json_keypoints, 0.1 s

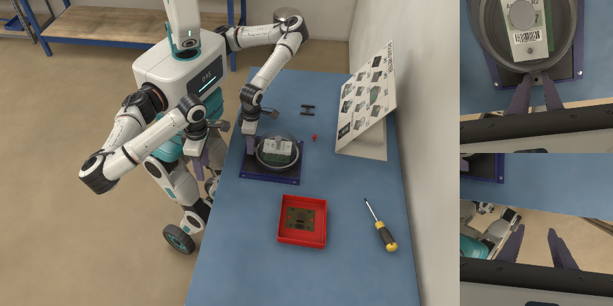R 321 -270 179, 0 0 -100, 39 -92 0, 50. L 339 -9 49, 0 0 -100, 39 -92 0, 24. Base. Camera 830 -787 1057, -40 53 -75, 82 56 -5
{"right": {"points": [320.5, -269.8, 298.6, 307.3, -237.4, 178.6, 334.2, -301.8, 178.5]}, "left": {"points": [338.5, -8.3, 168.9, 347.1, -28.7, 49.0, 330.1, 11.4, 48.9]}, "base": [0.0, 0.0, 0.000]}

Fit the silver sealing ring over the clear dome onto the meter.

{"right": {"points": [320.4, -269.8, 298.6, 307.3, -237.4, 178.6, 334.1, -301.8, 178.6]}, "left": {"points": [338.1, -8.5, 164.9, 342.6, -18.2, 45.0, 334.5, 0.8, 44.9]}}
